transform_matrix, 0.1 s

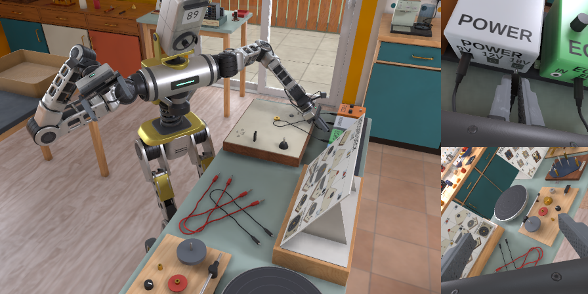R 299 -331 432, 90 5 -43, -15 -89 -43, 110. L 310 586 50, 57 41 -71, 59 -81 0, 11. Base. Camera 1273 -551 948, -70 42 -58, 52 85 -1
right matrix: 0.405 -0.150 0.902 0.299 -0.449 -0.892 0.054 -0.331 0.796 -0.427 -0.429 0.432; gripper: 0.110
left matrix: 0.574 0.589 0.569 0.310 0.420 -0.808 0.412 0.586 0.703 0.002 -0.712 0.050; gripper: 0.011
base: 0.000 0.000 0.000

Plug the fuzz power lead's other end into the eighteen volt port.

right matrix: 0.405 -0.150 0.902 0.300 -0.449 -0.892 0.054 -0.331 0.796 -0.427 -0.429 0.432
left matrix: 0.574 0.588 0.569 0.315 0.419 -0.809 0.413 0.589 0.703 0.002 -0.711 0.050; gripper: 0.000
